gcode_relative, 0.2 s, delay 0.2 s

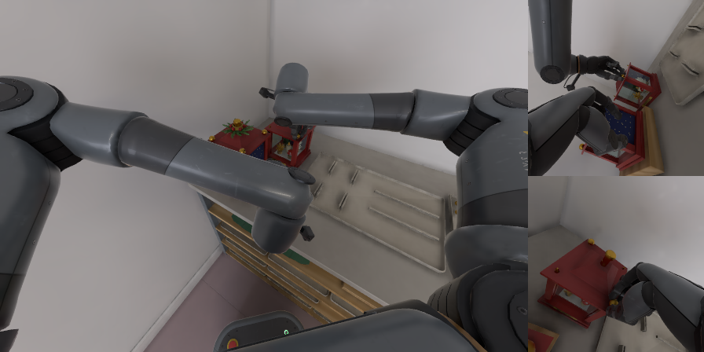R 634 -229 171, 0 0 -100, 64 -77 0, 9, tips 17 32 124, 25 59 124, 6 58 125, -14 43 56. L 457 -85 146, 61 21 -76, -74 48 -46, 17, tips 17 -23 124, 25 -69 125, 6 -44 75, -13 -40 67. Base. Camera 129 -15 517, 68 -13 -72, -18 -98 0

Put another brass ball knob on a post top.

T1 G91 G1 X0.0 Y0.0 Z-0.5 A0.0 B0.0 C0.0 S8.6
T1 M100 (thumb) -0.5 -9.7 2.3
T1 M100 (index) 0.0 5.8 1.6
T1 M100 (middle) 0.0 6.3 2.1
T2 G91 G1 X0.0 Y0.0 Z0.0 A0.0 B0.0 C0.0 S16.6
